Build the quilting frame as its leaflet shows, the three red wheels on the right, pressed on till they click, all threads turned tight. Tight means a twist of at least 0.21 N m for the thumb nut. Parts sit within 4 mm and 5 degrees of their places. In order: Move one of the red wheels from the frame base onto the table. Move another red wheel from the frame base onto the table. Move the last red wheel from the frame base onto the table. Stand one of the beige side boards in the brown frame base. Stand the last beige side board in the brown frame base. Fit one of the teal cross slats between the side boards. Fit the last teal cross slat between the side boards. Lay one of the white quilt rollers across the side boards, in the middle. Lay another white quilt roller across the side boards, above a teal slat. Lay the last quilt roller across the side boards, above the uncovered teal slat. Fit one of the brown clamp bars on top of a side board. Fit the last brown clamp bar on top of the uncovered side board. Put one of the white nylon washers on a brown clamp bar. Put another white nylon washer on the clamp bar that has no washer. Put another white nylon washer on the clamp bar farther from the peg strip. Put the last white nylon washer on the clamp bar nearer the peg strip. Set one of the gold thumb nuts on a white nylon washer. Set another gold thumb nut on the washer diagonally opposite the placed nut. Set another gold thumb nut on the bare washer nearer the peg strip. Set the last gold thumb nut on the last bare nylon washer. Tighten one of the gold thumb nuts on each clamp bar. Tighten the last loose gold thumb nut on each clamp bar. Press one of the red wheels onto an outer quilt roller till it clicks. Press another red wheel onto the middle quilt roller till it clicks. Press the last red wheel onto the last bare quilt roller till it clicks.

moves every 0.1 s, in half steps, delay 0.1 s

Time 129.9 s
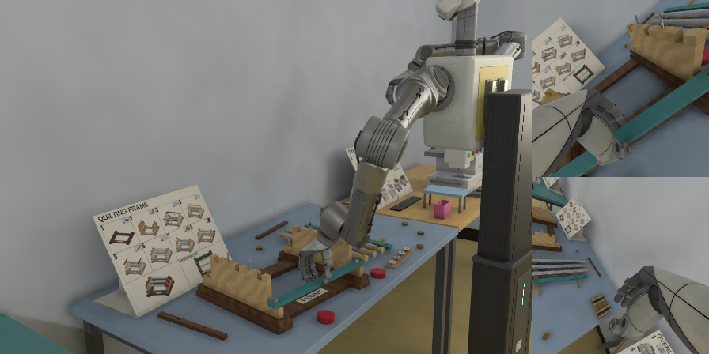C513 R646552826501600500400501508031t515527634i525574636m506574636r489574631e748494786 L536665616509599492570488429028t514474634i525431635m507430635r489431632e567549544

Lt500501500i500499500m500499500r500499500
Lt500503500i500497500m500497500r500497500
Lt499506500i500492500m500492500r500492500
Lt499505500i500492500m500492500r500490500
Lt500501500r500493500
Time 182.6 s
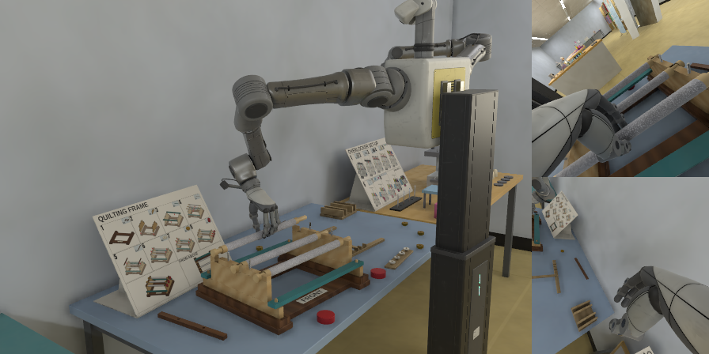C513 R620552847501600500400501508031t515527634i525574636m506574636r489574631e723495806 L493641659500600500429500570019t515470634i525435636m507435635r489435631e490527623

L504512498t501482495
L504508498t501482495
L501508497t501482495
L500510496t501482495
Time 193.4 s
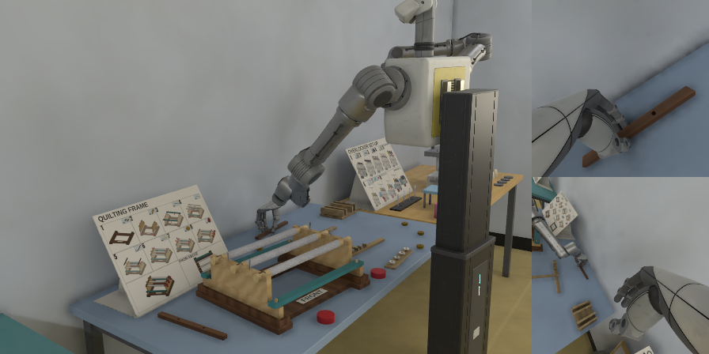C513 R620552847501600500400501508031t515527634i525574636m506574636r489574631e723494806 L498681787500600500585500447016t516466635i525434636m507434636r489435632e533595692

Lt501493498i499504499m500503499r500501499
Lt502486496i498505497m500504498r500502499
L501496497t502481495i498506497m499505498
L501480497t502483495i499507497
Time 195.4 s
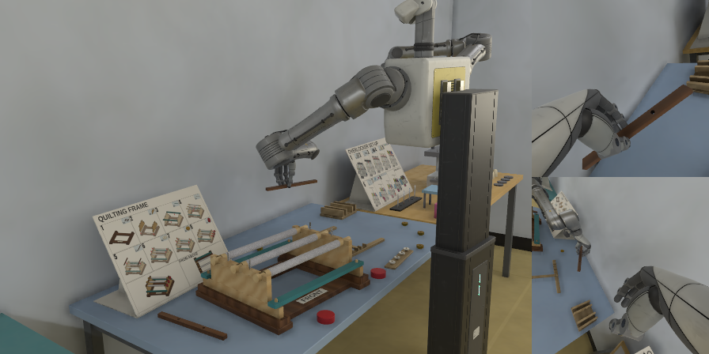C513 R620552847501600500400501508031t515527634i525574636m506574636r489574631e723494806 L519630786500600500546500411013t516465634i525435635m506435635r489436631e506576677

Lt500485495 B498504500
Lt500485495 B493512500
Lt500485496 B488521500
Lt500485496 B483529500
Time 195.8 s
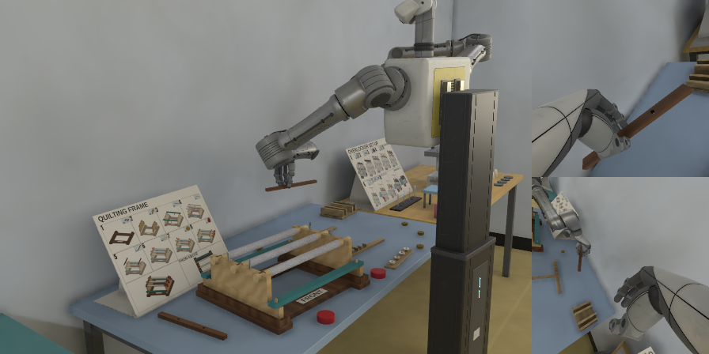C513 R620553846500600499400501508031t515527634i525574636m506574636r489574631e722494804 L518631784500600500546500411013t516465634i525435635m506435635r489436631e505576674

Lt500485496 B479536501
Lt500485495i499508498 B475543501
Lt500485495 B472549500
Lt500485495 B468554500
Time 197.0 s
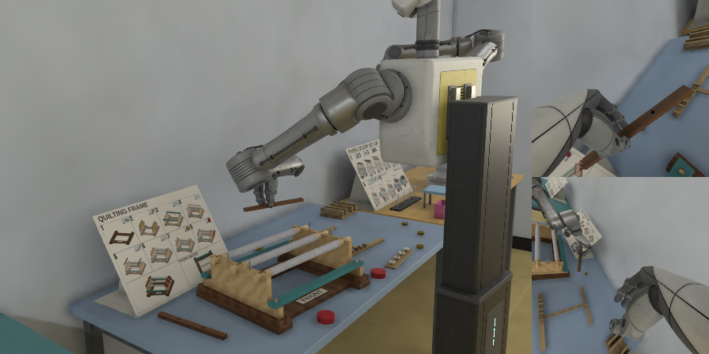C513 R599552770501600500400501508031t515527634i525574636m506574636r489574631e703494733 L498630708500600500546500411014t516465635i525435636m506435635r489436631e487576603

Lt499485495 B474545500
Lt499485495 B478538500
Lt499485495 B482531501
Lt499485495 B487522501
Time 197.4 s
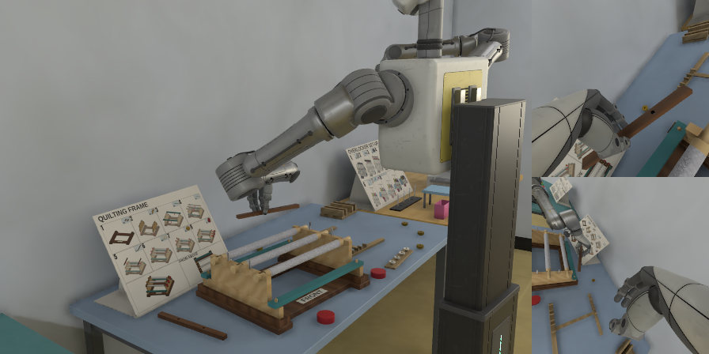C513 R595552751501600500400501508031t515527634i525574636m506574636r489574631e698495712 L493630690500600500546500411014t516465634i525435636m506435635r489436631e481576581

Lt499485496 B492514500
Lt499485496
Lt499485496
Lt499485495
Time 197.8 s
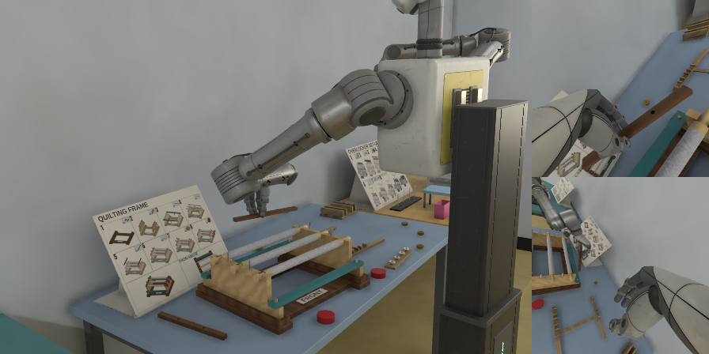C513 R592552744501600500400501508031t515527634i525574636m506574636r489574631e695495704 L491630682500600500547500411014t516465635i525435636m506435635r489436631e479576574

Lt499485495
Lt499485495
Lt499485495
Lt499485495
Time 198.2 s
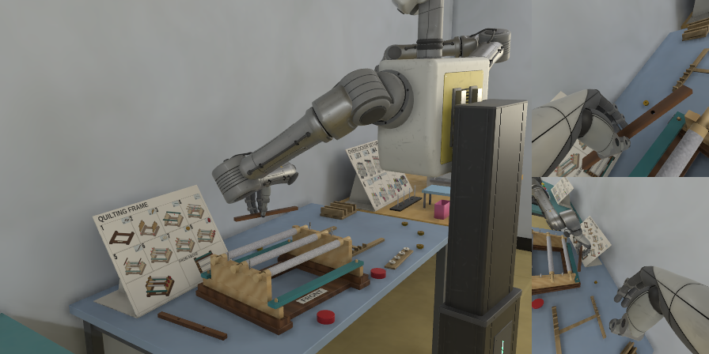C513 R593552745501600500400501508031t515527634i525574636m506574636r489574631e696494704 L492630683500600500547500411014t516465634i525435636m506435635r489436631e479576574

Lt498485495
Lt498485495
Lt498485496
Lt498485496
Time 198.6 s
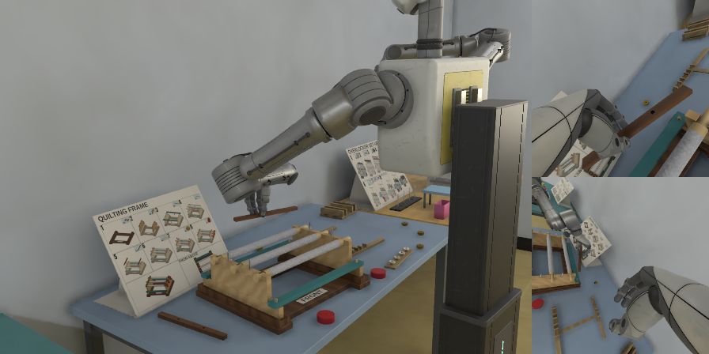C513 R593552745501600500400501508031t515527634i525574636m506574636r489574631e696494704 L492630683500600500547500412014t516465634i525435636m506435635r489436631e479576574

L505496496500504500500t498485495
L513494495500510500500t498485495
L526492494500518500500t498485495
L539490495500528500500t498485495
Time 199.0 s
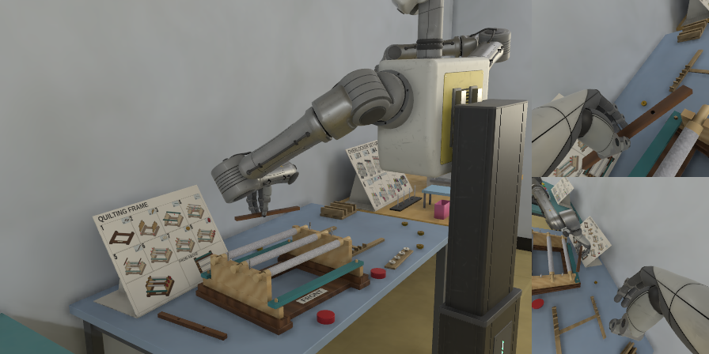C513 R593552745501600500400501508031t515527634i525574636m506574636r489574631e696494704 L493630683500600500542500409014t516465634i525435636m506435635r489436631e479575574

L548488495502534499500t498485495
L552488494502536499500t498485495
L553486493500538500500t498485496
L553486493499538498500t498485496
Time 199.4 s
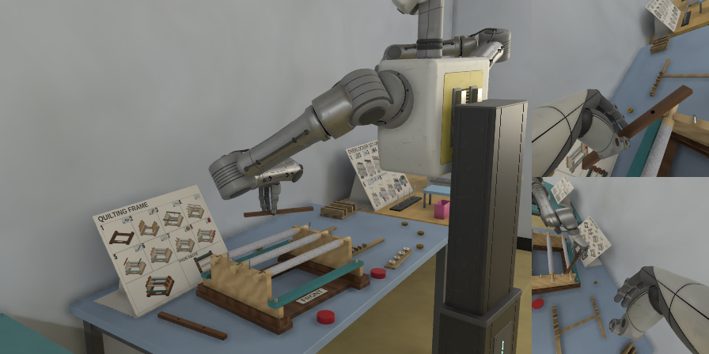C513 R593552745501600500400501508031t515527634i525574636m506574636r489574631e696494704 L503628682500600500519500402014t516465634i525435636m506435635r489436631e477573573

L552488494499538498500t498485495
L552488494500538500500t498485495e488468518
L552488494500538500500t498485495
L553488493499538498500t498486495
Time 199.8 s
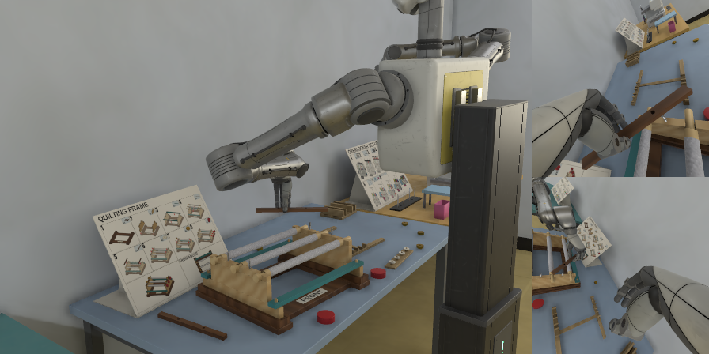C513 R593552745501600500400501508031t515527634i525574636m506574636r489574631e696494704 L514626682499600500492500400014t516465634i525435636m506435635r489436631e475568576

L553490493499538498500t498486495
L554492495501538497500t497485496
L554494495501538497500t497485496
L553496493500538500500t497485496
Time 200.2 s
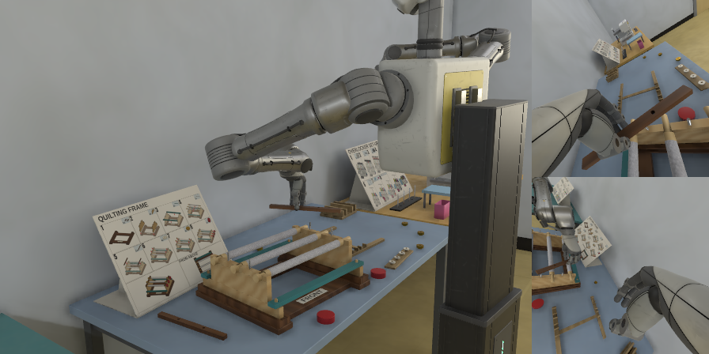C513 R593552745501600500400501508031t515527634i525574636m506574636r489574631e696494704 L526624681500600500465500406014t516465634i525435636m506435635r489436631e474562580

L553502493500538500500t497485495
L552510494499538498500t497485495
L542518496499536498500t497485495
L529526497500532500500t497485495
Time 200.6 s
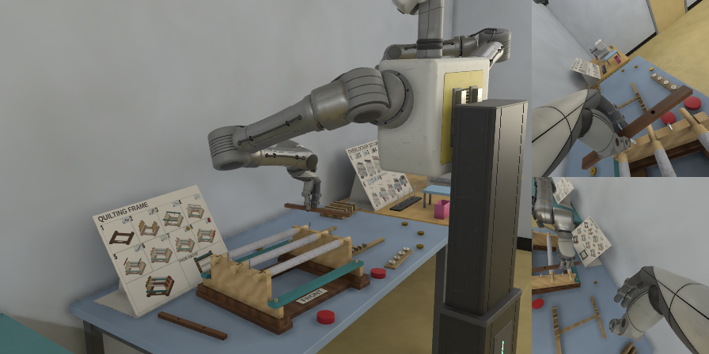C513 R593552745501600500400501508031t515527634i525574636m506574636r489574631e696494704 L536626680500600500440500420014t516465634i525435636m506435635r489436631e474557587

L516534496500522500500t497485495
L507534495500512500500t497486495e510500518
L502526495t497486496
Lt497485496
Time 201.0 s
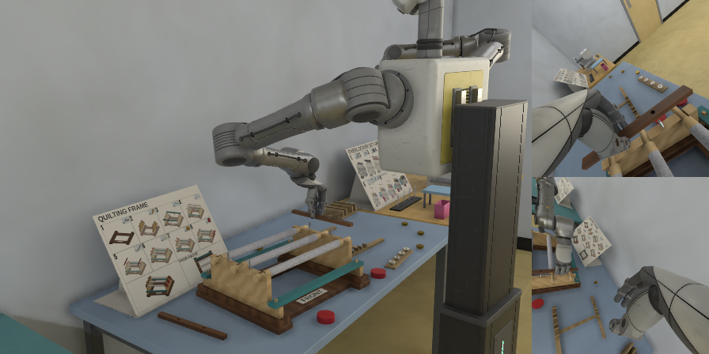C513 R593552745501600500400501508031t515527634i525574636m506574636r489574631e696494704 L539632680499600500430499429014t516465634i525435636m506435635r489436631e476556592

L498502496t497485496
Lt497485495
Lt497485495
L500502496499502498500t497485495
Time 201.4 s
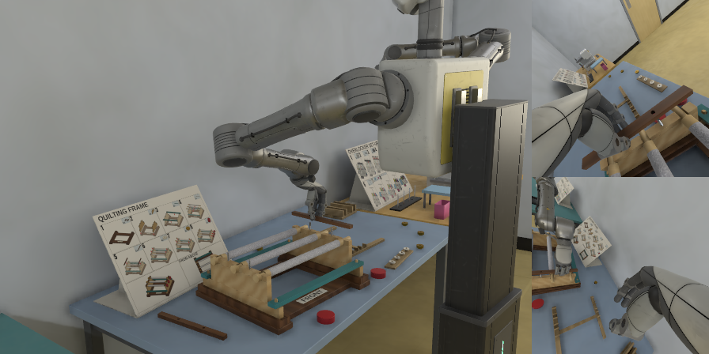C513 R593552745501600500400501508031t515527634i525574636m506574636r489574631e696494704 L539634680499600500430499429014t516465634i525435636m506435635r489436631e477556592

L498512494499506498500t497485495
L498514496t497485495
L499510498t497486495
L500508496500502500500t496486495
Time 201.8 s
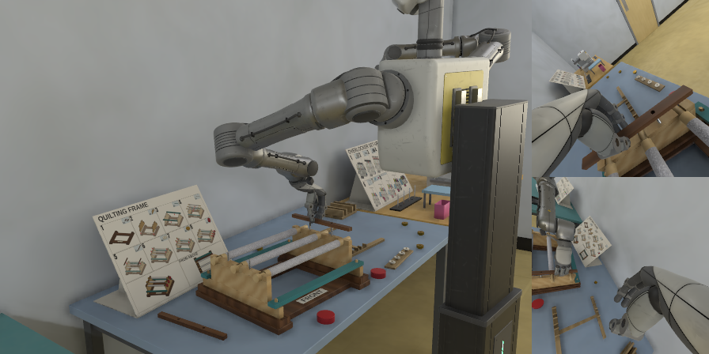C513 R593552745501600500400501508031t515527634i525574636m506574636r489574631e696494704 L539636680500600499428500431014t516465634i525435636m506435635r489436631e477556593

L500510496t496486496
L501510497t496485496
Lt496485496
Lt496485495
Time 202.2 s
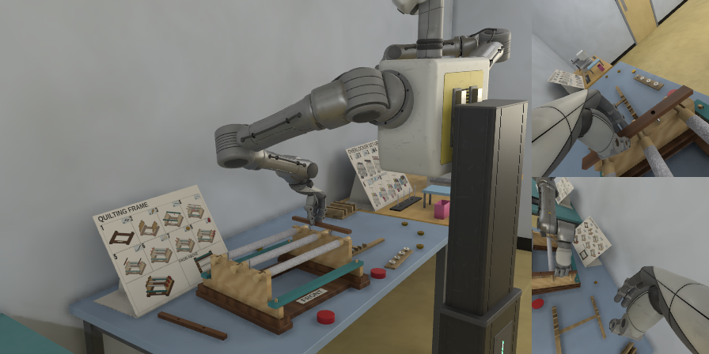C513 R593552745501600500400501508031t515527634i525574636m506574636r489574631e696494704 L539639680500600499427500431014t516465634i525435636m506436635r489436631e478557593

Lt496485495
L500498496t496485495
L500504496t496485495
L501512497t496485495
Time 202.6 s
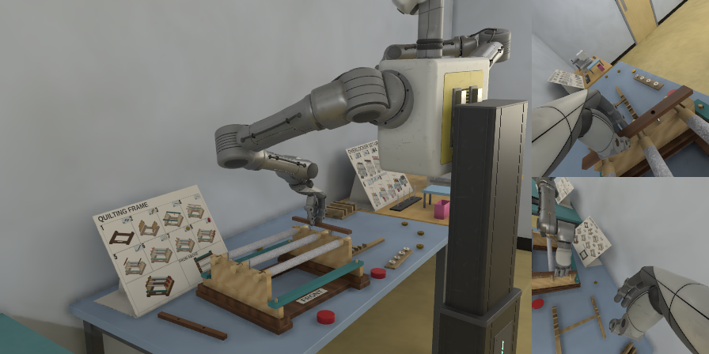C513 R593552745501600500400501508031t515527634i525574636m506574636r489574631e696494704 L539639680500600499427500431014t516465634i525435636m506436635r489436631e478557593

L501518497t496486495
L501516497t496486496
L501512497502500499500t496486496
L501508497t496485496
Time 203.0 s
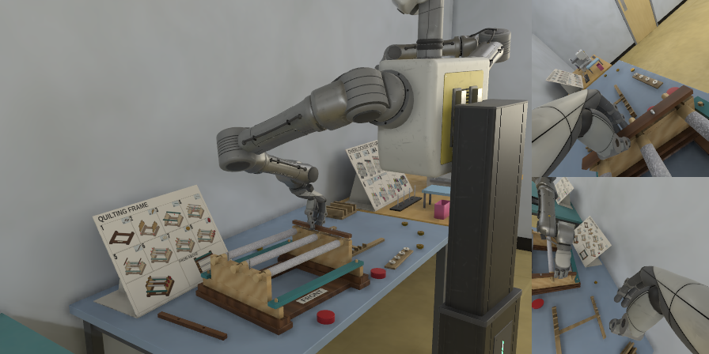C513 R593552745501600500400501508031t515527634i525574636m506574636r489574631e696494704 L539642680500600499427500431014t516465634i525435636m506436635r489436631e479559594

L501506497t496485495
L501504497t496485495
L500502496t496485495
Lt496485495
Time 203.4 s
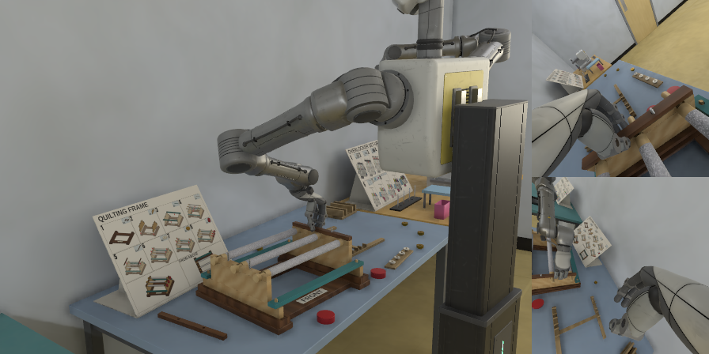C513 R593552745501600500400501508031t515527634i525574636m506574636r489574631e696494704 L539644680500600500427500431014t516465634i525436636m506436635r489436631e479561593

Lt496485495
L501498497t495486496
Lt496486496
Lt498493498i500504499m500502499r500501500
Lt500499500i500499500m500499500r500499500
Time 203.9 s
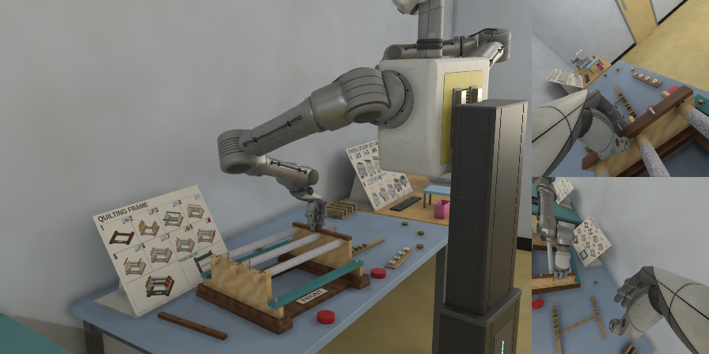C513 R593552745501600500400501508031t515527634i525574636m506574636r489574631e696494704 L539644680500600500427500431015t516466635i525435636m506435635r489436631e479561593

Lt500501500
Li500499500m500499500r500499500
Lt500501500i500499500m500499500r500499500
Li500498500m500498500r500498500
Lt499505500i500495500m500495500r500494500
Lt499506500i500493500m500493500r500492500
hold
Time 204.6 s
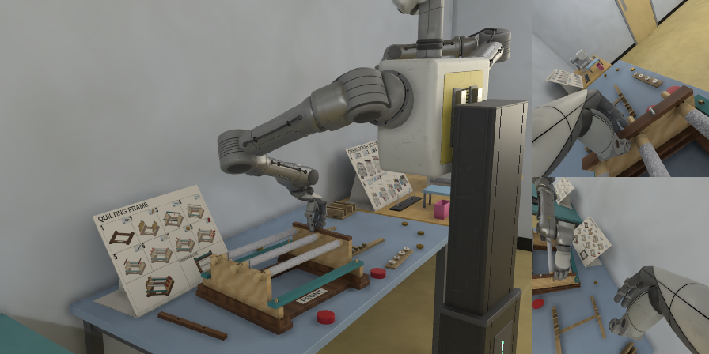C513 R593552745501600500400501508031t515527634i525574636m506574636r489574631e696494704 L539644680500600500427500431023t515470635i525430636m506431635r489431631e479561593

L501494497t500501500
L500478496
L497460493
L484442483
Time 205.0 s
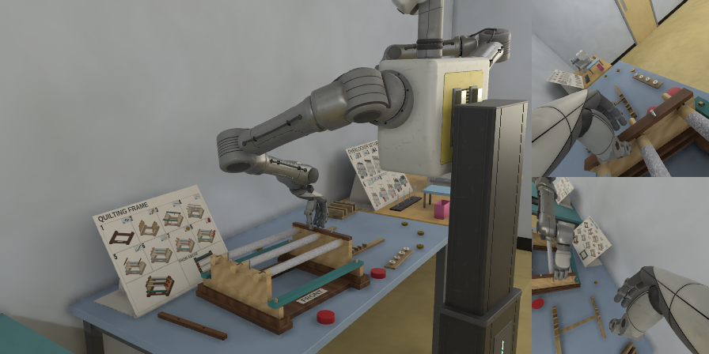C513 R593552745501600500400501508031t515527634i525574636m506574636r489574631e696494704 L539642680500600500427500431030t515472635i525426636m506427635r489426631e479560593

L471430467500498500500
L451434449
L433450437499496498500e453440439
L421462431499496498500e456442430
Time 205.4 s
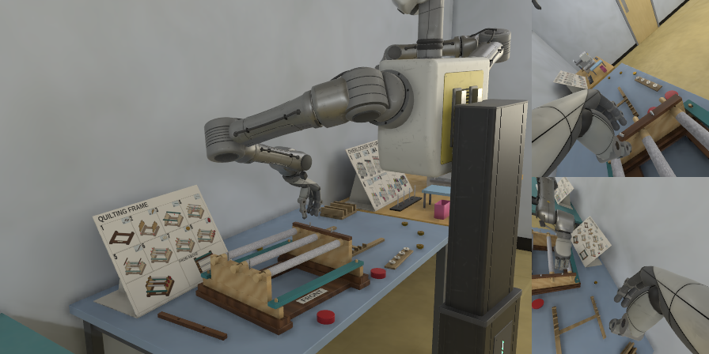C513 R593552745500600500400500508031t515527634i525574636m506574636r489574631e696494704 L532629673500600500428500431030t515472635i525426636m506426635r489426631e472552586

L418470428498496501500
L417478431498496501500
L416482433497496499500
L413488432499496498500
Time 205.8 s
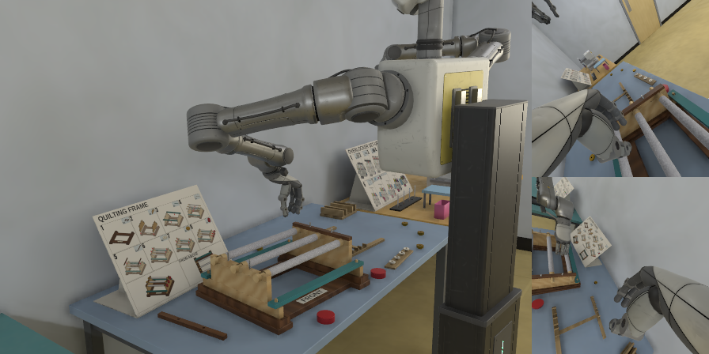C513 R593552745501600500400501508031t515527634i525574636m506574636r489574631e696495704 L515623659500600500430500428030t515472635i525426636m506426635r489426631e463541569

L413490430500496500500
L413496430498496501500e489462433
L413498430498496501500e494466438
L413502432498496501500e497474441
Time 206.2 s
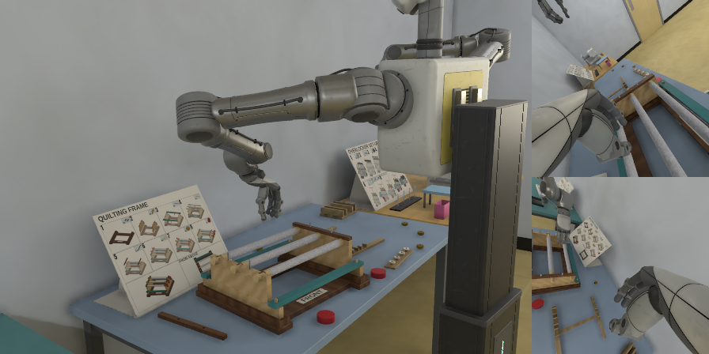C513 R593552745500600500400501508031t515527634i525574636m506574636r489574631e696494704 L497622645501600500432501426030t515472635i525426636m506426635r489426631e460533553

L413504432498496501500e501486439
L414508429500496500500e503490440
L416512429500496500500
L416516429498496501500
